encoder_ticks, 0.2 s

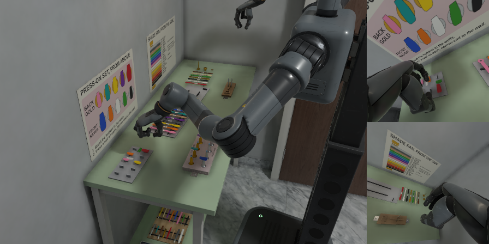R joints 76 133 -78 121 -83 50 -155, 437 -423 353, -1 0 -100, 97 -25 0, 22, tips 17 28 124, 25 66 125, 6 66 124, -13 40 66. L joints 21 60 -47 112 19 -72 82, 561 284 87, -1 0 -100, -90 -43 1, 15, tips 17 -24 108, 26 -68 109, 6 -44 75, -13 -40 67. Torso joints 738. Base. Camera -5 1107 790, 38 -75 -54, -89 -45 0
2910,3556,1158,3423,1101,2619,287,22,17,28,124,25,66,125,6,66,124,-13,40,66,2286,2729,1519,3317,2262,1225,2982,15,17,-24,108,26,-68,109,6,-44,75,-13,-40,67,738,0,0,2048

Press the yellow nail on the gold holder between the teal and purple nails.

2909,3555,1157,3423,1100,2617,287,22,17,27,124,25,66,125,6,66,124,-13,40,66,2255,2775,1549,3282,2286,1296,2961,15,17,-25,108,25,-69,109,6,-44,74,-13,-40,67,739,0,0,2048
